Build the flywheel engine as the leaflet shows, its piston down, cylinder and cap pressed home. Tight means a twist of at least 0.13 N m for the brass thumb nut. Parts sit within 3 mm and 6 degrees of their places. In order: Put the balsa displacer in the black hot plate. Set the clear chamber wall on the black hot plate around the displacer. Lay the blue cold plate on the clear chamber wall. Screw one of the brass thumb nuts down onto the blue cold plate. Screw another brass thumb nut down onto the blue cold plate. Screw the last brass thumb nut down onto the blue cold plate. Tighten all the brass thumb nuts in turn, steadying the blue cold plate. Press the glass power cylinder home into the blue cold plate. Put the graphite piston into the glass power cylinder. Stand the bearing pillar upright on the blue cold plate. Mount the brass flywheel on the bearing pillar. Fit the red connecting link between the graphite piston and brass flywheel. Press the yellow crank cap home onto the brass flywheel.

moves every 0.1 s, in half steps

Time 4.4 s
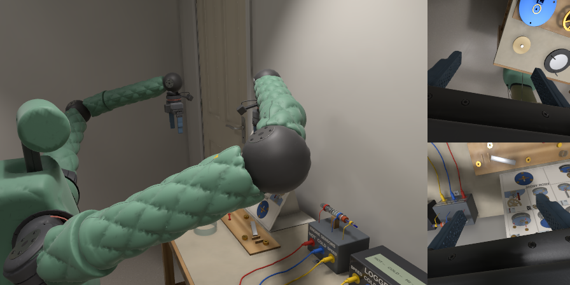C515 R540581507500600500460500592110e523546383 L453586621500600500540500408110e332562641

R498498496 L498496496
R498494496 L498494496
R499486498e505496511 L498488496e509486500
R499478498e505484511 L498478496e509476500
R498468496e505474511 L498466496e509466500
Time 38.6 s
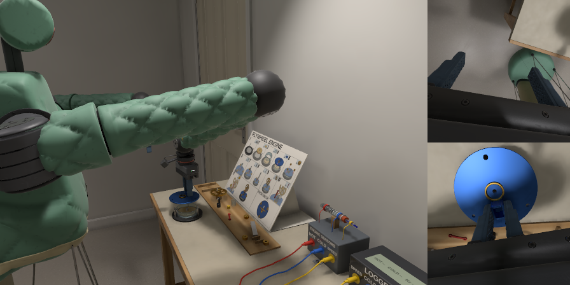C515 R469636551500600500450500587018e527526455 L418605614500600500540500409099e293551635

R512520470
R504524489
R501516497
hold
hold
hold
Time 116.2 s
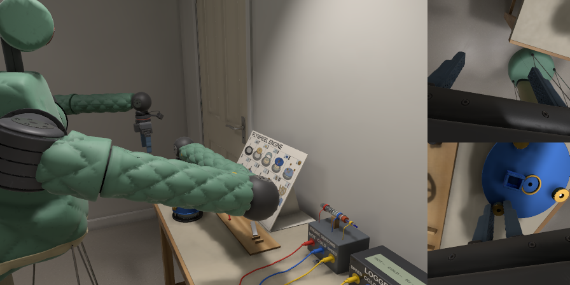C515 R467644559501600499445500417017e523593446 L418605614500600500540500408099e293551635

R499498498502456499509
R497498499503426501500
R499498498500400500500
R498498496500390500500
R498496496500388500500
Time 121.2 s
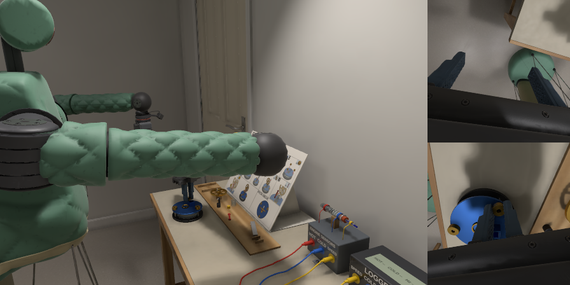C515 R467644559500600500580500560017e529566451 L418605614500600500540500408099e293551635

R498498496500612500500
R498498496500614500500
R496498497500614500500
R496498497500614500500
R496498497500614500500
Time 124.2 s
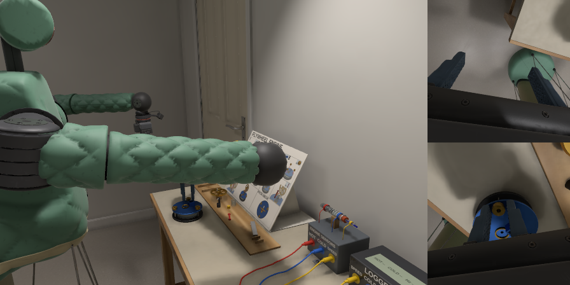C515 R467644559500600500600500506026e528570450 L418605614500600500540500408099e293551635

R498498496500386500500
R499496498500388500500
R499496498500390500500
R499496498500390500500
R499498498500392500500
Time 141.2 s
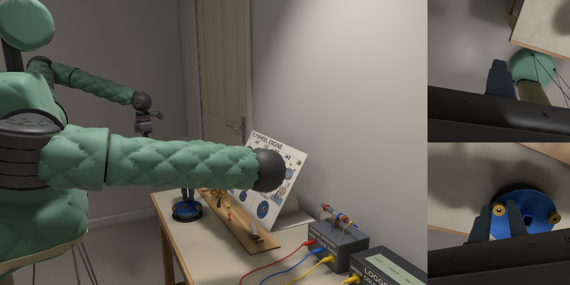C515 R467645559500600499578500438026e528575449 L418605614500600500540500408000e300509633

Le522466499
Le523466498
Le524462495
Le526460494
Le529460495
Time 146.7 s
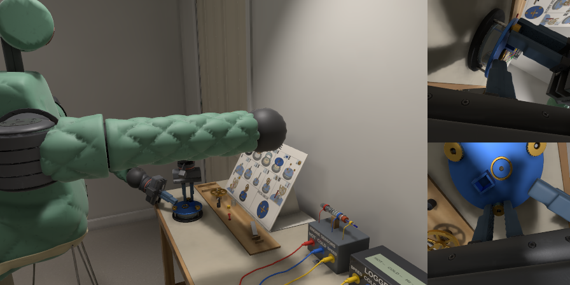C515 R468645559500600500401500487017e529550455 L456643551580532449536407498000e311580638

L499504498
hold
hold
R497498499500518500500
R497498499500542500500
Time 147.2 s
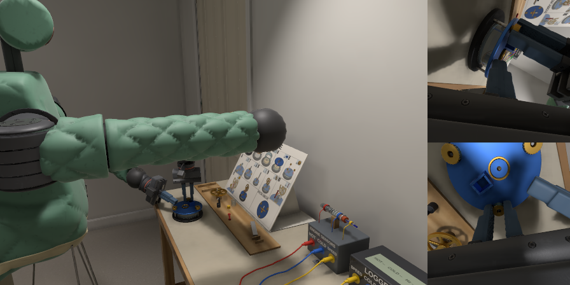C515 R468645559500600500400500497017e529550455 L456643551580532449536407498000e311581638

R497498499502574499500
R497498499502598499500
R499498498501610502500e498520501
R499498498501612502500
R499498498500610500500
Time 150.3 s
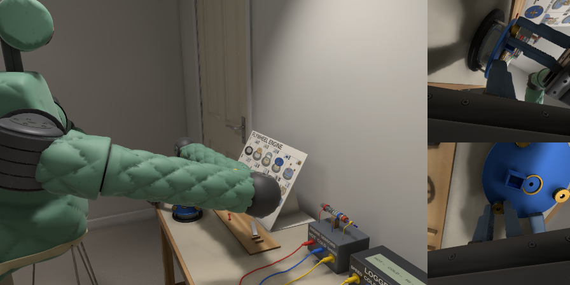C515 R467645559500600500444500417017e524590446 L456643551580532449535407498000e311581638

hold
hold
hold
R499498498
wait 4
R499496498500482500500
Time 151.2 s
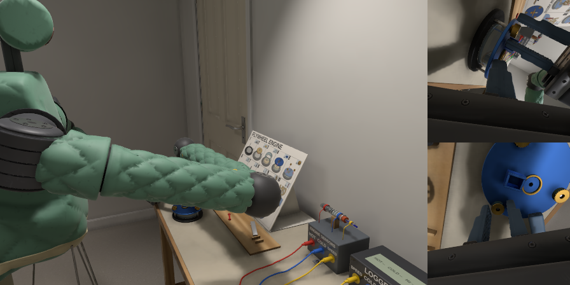C515 R467645559499600500445499416026e524590446 L456643551580532449535407498000e311581638

R499494498500458500500
R499488498502428499500
R501480497502402499500
R500476496500392500500
R500474496500390500500
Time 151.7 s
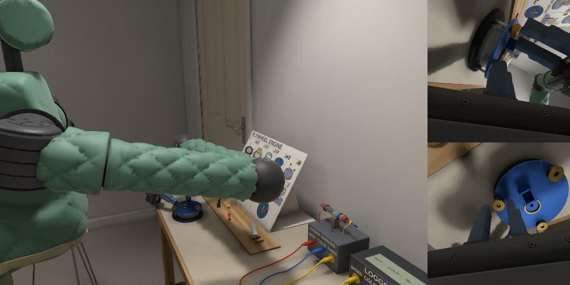C515 R467641559500600500522500403026e527581447 L456643551580532449535407498000e311581638

R502478490500390500500
R504486485500388500500
R509492481500388500500
R511494477500390500500
R513496472500390500500e511464486
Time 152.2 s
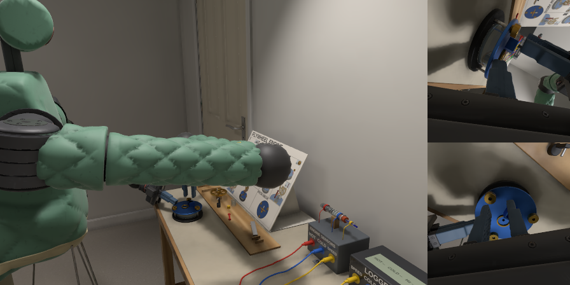C515 R470639554501600500595499470026e530570445 L456643551580532449536407498000e311581638

R511496468500390500500
R514496465500388500500
R514498465500388500500
R514498465500392500500
R515498466500392500500
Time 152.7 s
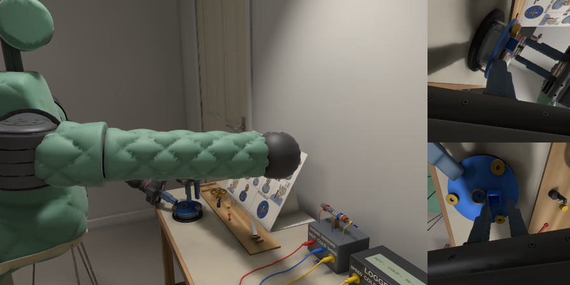C515 R474639546501600500574499567026e534561438 L456643551580532449536407498000e311581638

R512496470498394501500
R513496472498392501500
R510498475500390500500e505474487
R508500479500388500500e505472491
R506502484500388500500
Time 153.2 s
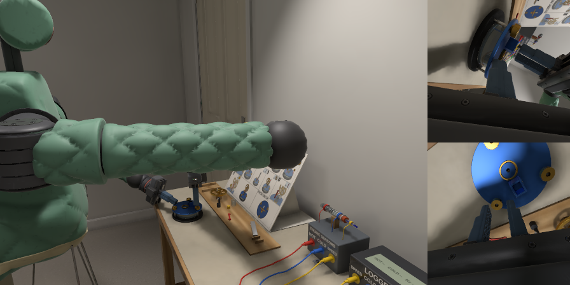C515 R477639539501600500480500598026e536554432 L456643551580532449536407498000e311581638

R504508489500390500500
R502512495500392500500
R498518496500388500500
R498518496500390500500e498490514
R499512498500390500500e498484514
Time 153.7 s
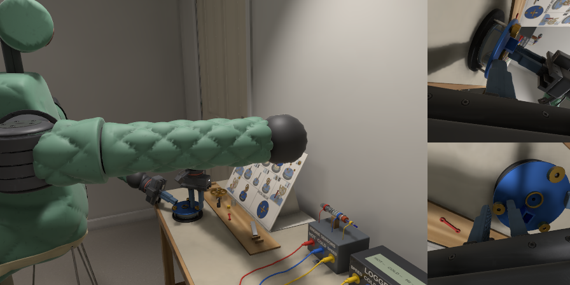C515 R477644539500600501405500533026e536550433 L456643551580532449536407498000e311581638

R499508498499390498500
R499504498500422500500
R498502496500466500500
hold
hold
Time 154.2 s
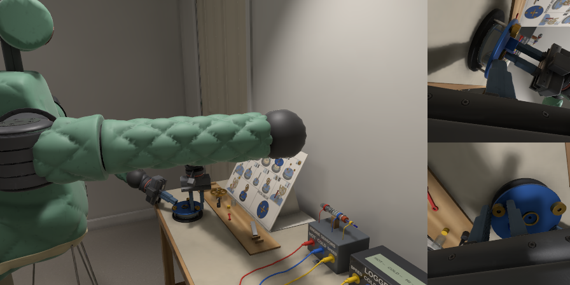C515 R478645538500600500401500488026e535548434 L456643551580532449536407498000e311581638

R497498499500520500474
R497498499500544500500
R499498498500574500500
R501496497500596500500
R499496498502608499500
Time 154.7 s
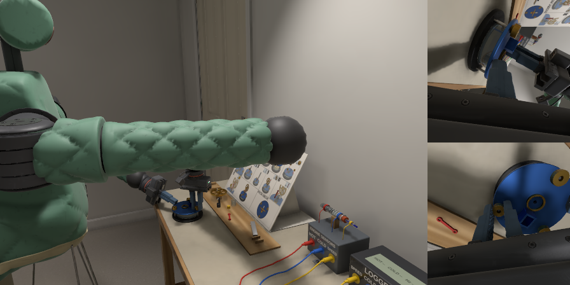C515 R477645539500600500412500547017e535552433 L456643551580532449536407498000e311581638

R499496498502610499500e499522498
R499496498500612500500
R499496498500612500500
R499496498500612500500
R498496496500612500500
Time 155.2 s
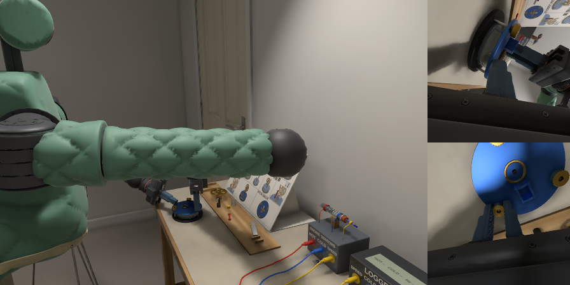C515 R477645539501600500498500600017e535558431 L456643551580532449536407498000e311581638

R498496496500610500500
R499496498502610499500e498526496 L497504499
R499496498502612499500
R499496498500610500500
R499496498500612500500
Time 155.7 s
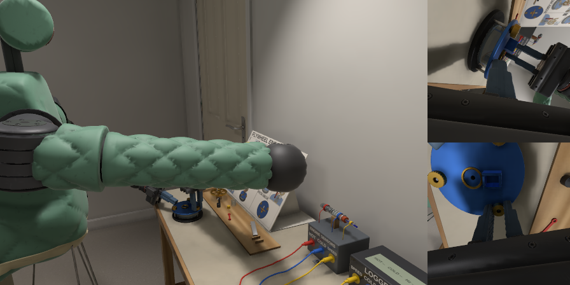C515 R477645539500600499585500553018e535566429 L456643551580532449535407498000e311581638

R499496498502612499500
R499498498502612499500
R499498498500614500500e494534496
R499498498500612500500
R499498498500610500500
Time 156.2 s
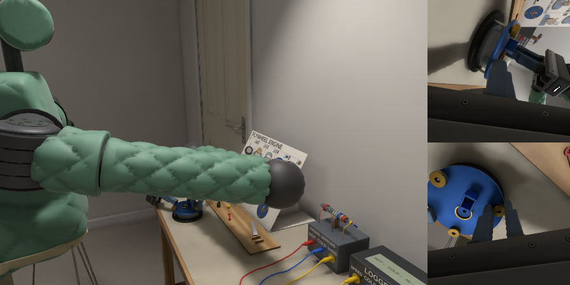C515 R478645539500600500589500453018e533575427 L456643551580532449535407498000e311581638

R498498496500612500500
R496498497500612500500
R496498497500610500500
R497498499503612501500e488542497
R498498501503612501500
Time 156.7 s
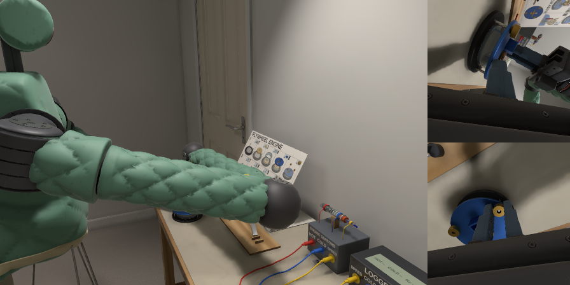C515 R478645538500600500503500400017e531586424 L456643551580532450536407498000e311581638

R496498502500612500500
R496498502500606500500
R496498502502576499500
R498500501503532501500
hold
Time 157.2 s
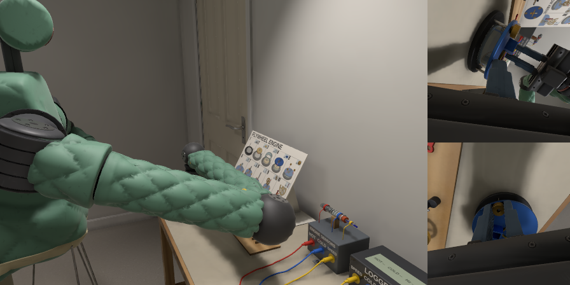C515 R477645538499600500442500418018e528596423 L456643551580532450535407498000e311581638

hold
R500500500502498499510
R500500500502498499508
hold
R497498499500500500500
hold
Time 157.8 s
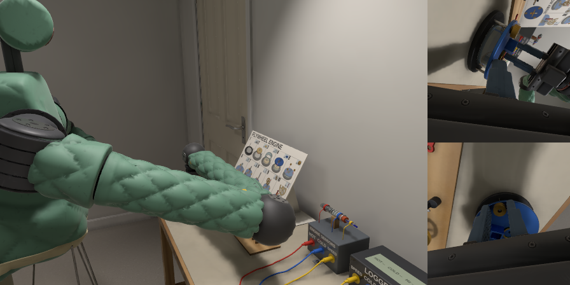C515 R477645539500600500442500418025e528596423 L456643551580532450535407498000e310581638

hold
hold
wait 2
R499496498500480500500
R499494498500456500500
R499488498502426499500e513460509
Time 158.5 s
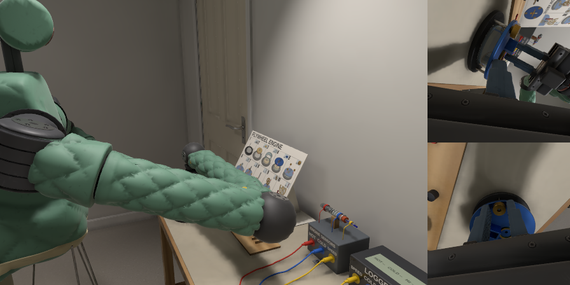C515 R477645539499600500456500410025e528594423 L456643551580532450535407498000e311581638

R499482498502402499500
R499476498500392500500
R496476497500390500500
R490478498500386500500
R487484500500382500500
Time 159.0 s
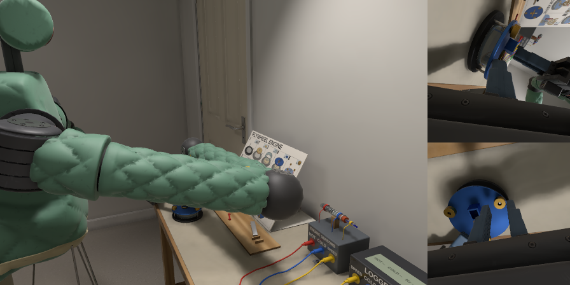C515 R476640539500600500552500415025e532580426 L456643551580532450535407498000e311581638

R480492500500384500500e507458523
R474496501500382500500
R469496499500380500500
R462496500500382500500
R461496503502382499500
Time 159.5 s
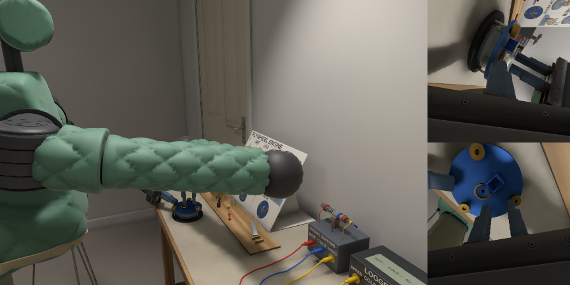C515 R469639539500600499600500507025e534570432 L456643551580532450535407498000e311581638

R461498501500380500500
R463496502500384500500
R463498502501384502500e495470536
R467498500501386502500
R471496498500382500500
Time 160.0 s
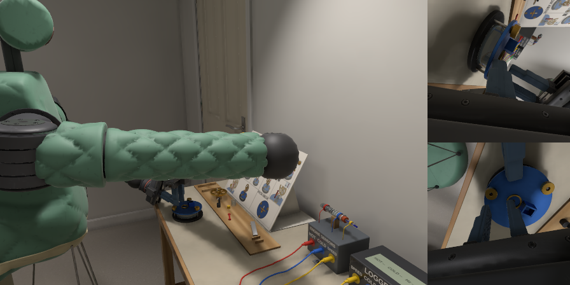C515 R459639540500600500538500593025e533562440 L456643551580532450535407498000e311581638

R478498499500384500500
R483500501500388500500
R487506500500388500500
R495512498500390500500
R498516496500386500500
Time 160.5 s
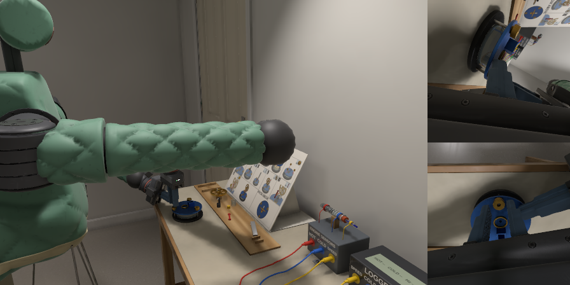C515 R455641541500600500437500578025e532555445 L456643551580531450535406498000e311581638

R499516498500386500500
R499516498500388500500e494476520
R499510498500390500500e495478518
R499504498500410500500e494486516
R499500498500452500500
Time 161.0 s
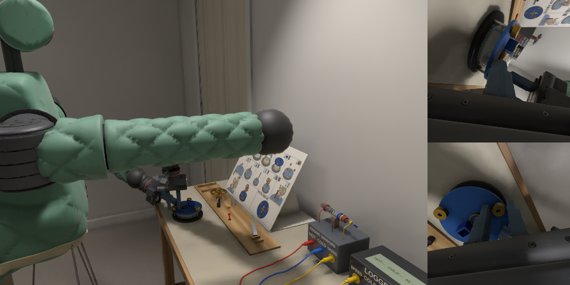C515 R455645541500600500401500489025e531549449 L456643551580531450535406498000e311581638

hold
hold
R498498496
R498498496500510500474
R499498498500528500500
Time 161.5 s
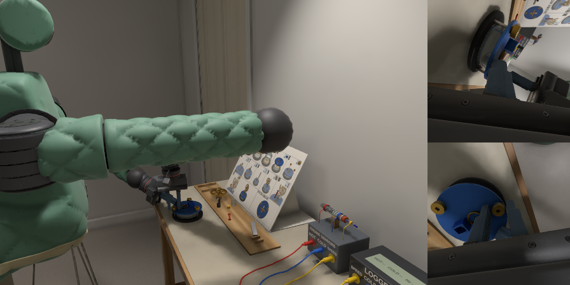C515 R455645541500600500401500486025e531549449 L456643551580532450535407498000e311581638

R499498498500554500500
R498498496500584500500
R498498496500604500500
R498498496500614500500
R499498498500612500500
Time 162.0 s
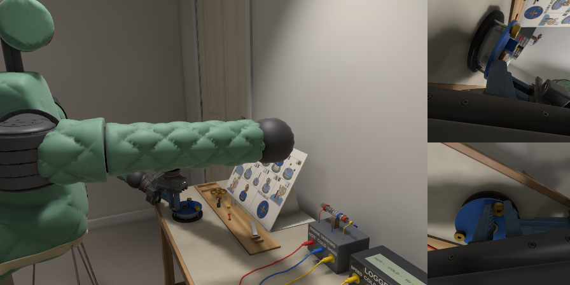C515 R455645541500600500421500561017e532556446 L456643551580531450535407498000e311581638

R499498498500612500500
R499498498500610500500
R499498498500614500500
R498498496500612500500
R498498496500612500500
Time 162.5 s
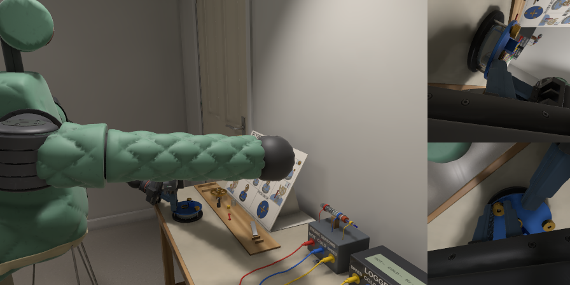C515 R455645541500600500515500599017e531566443 L456643551580532450535407498000e311581638

R498498496500612500500e495538494
R498498496500612500500
R498498496500614500500
R498498496500614500500
R498498496500612500500
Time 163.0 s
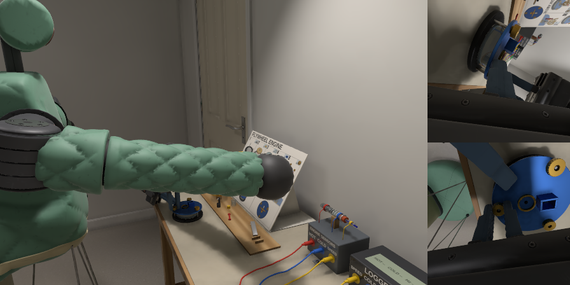C515 R455645541500600500594500535017e530577440 L456643551580531450535407498000e311581638

R498498496500614500500
R499498498500614500500
R499498498500612500500
R499498498500616500500
R499498498500614500500
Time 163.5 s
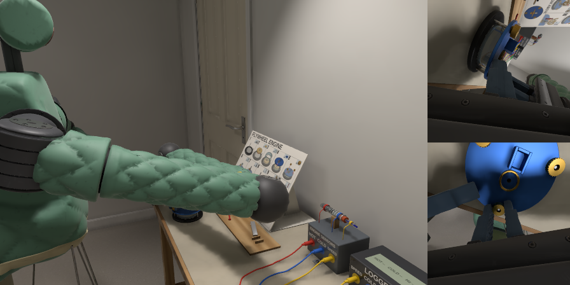C515 R455645541500600500577500436018e527591437 L456643551580532450535407498000e311581638

R499498498500614500500
R499500498500612500500
R499500498502616499500
R496500497502614499500e473554495
R496500497500614500500
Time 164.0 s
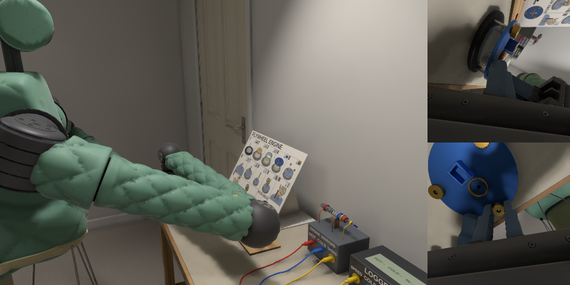C515 R455645541500600501482501402017e521606434 L456643551580532450535407498000e311581638

R499500498500602500500
R499500498500556500500
R499500498500518500500
hold
R499500498500500500500
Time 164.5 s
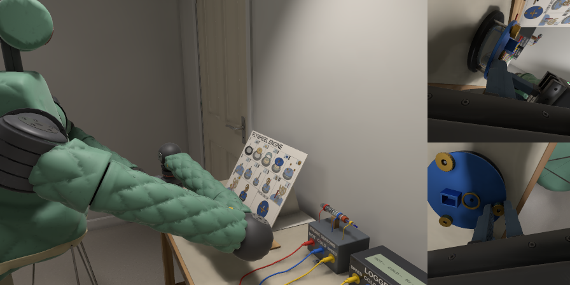C515 R455645541500600500439500421017e517613433 L456643551580531450535406498000e311581638

hold
R499500498500498500510
R499500498500498500508
hold
hold
hold
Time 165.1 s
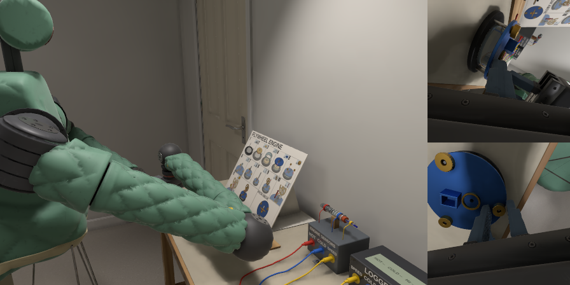C515 R455645541500600500439500421025e517613433 L456643551580531450535406498000e311581638

hold
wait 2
R498494496500486500500
R498486496500470500500
R499464498502446499500
R500446500500426500500
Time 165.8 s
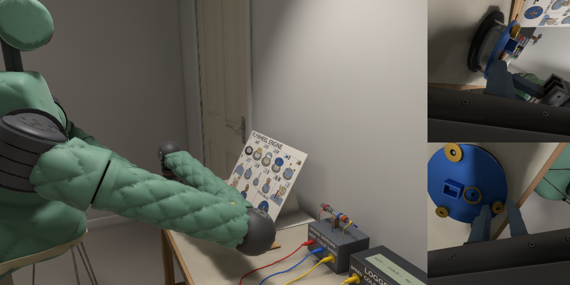C515 R455642540500600500459500409025e519608434 L456643551580531450535407498000e311581638

R505448506500420500500
R511462515500418500500
R518478525500416500500
R524492533500418500500
R529496537500418500500
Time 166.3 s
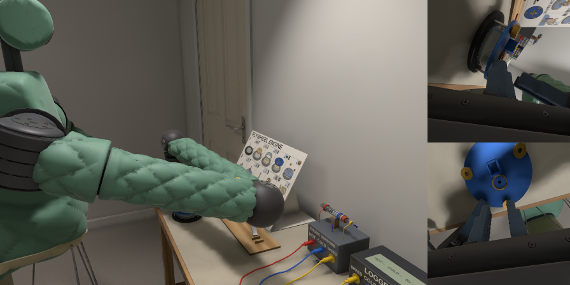C515 R459634546500600500534500406025e525593440 L456643551580531450535406498000e311581638

R532498540500416500500
R531498538500418500500
R529498537501418502500
R523500529503416501500
R516508519502416499500
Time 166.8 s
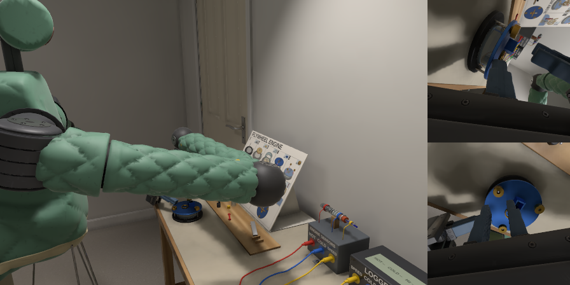C515 R467634557500600500591500458025e527582446 L456643551580531449535406498000e311581638

R509526509502418499500
R502544504500416500500
R499544498500416500500
R498534496500424500500
R501518497502454499500
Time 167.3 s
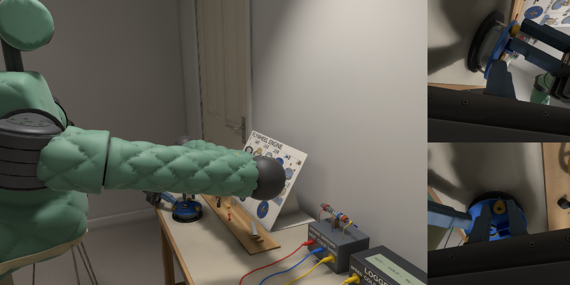C515 R468644558500600499595500533025e527579447 L456643551580531450535407498000e311581638

R499504498
R498498496500498500500
hold
R499496498500504500475
R499496498500518500500
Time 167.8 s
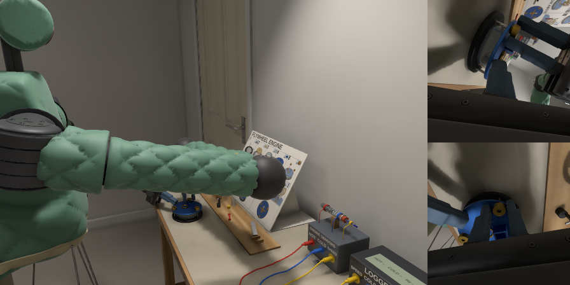C515 R468645558500600500592500539021e527579447 L456643551580531450535406498000e311581638

R499498498500538500500
R498498496500566500500
R498498496500592500500
R496498497500604500500
R496498497500604500500
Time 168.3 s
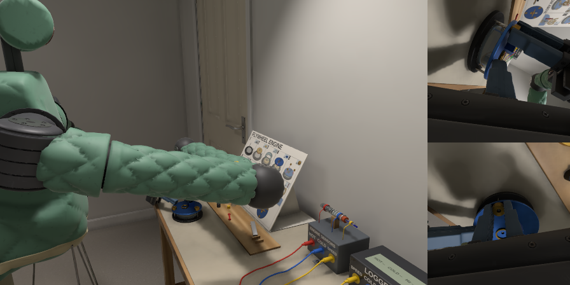C515 R468645558500600500597500475018e526586446 L456643551580532449535407498000e311581638

R496498497501608502500
R497498499503608501500
R497498499500610500500
R497498499500604500500
R497498499500606500500
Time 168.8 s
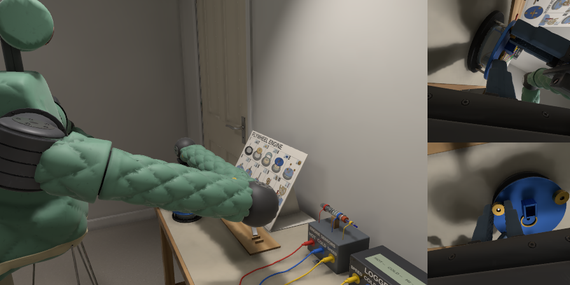C515 R468645558500600500532500405018e522597444 L456643551580532449535407498000e311581638

R500498500502608499500
R499498498502604499500
R499498498500598500500
R499498498500564500500
hold
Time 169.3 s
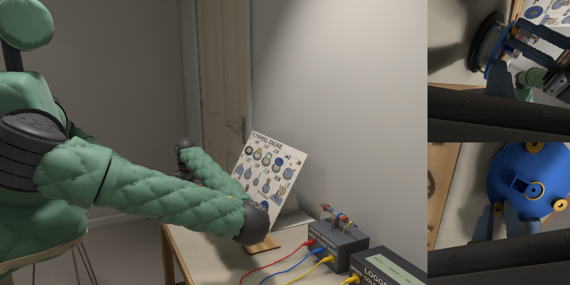C515 R468645558500600500449500414018e516609443 L456643551580531449535406498000e311581638

hold
hold
R499498498500500500510
R499498498500500500508
hold
hold
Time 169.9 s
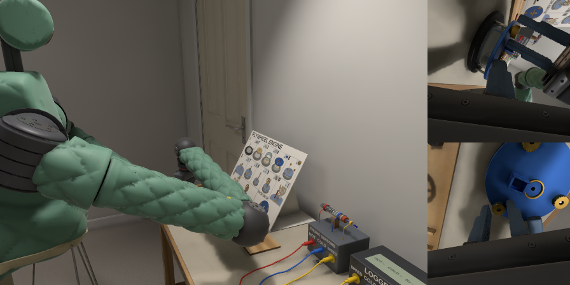C515 R468645558500600500447500415026e516609443 L456643551580531449535406498000e311581638

hold
hold
R499496498500488500500
R499492498500472500500
R498480496500450500500
R499470494500434500500
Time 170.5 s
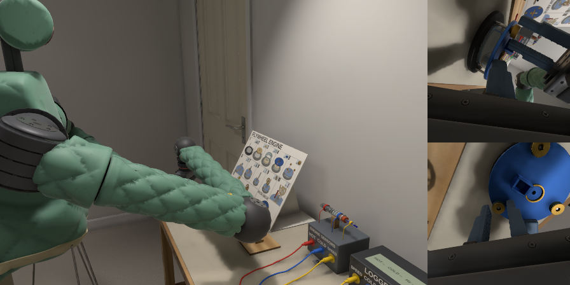C515 R468643558500600500466500406026e518606444 L456643551580531450535406498000e311581638

R504468489500426500500
R506478480500424500500
R511488466501426502500
R517494457501426502500
R518498449500426500500
